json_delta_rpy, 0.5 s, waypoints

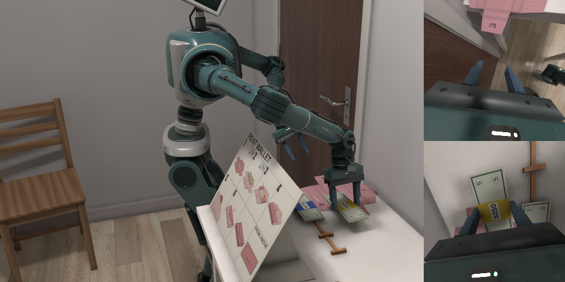R 447 -415 55, 7 -19 -98, -96 -26 -2, 65. L 372 -49 57, 43 -31 -85, -90 -26 -36, 50. Base. Camera 66 -1637 828, -1 92 -40, 100 -1 -6

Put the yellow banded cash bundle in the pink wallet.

{"right": {"position": {"x": 15.8, "y": 94.6, "z": -1.7}, "rotation": {"roll": 0.0, "pitch": 0.3, "yaw": -2.4}, "grip": 0.55}, "left": {"position": {"x": 0.1, "y": 0.0, "z": 0.2}}}
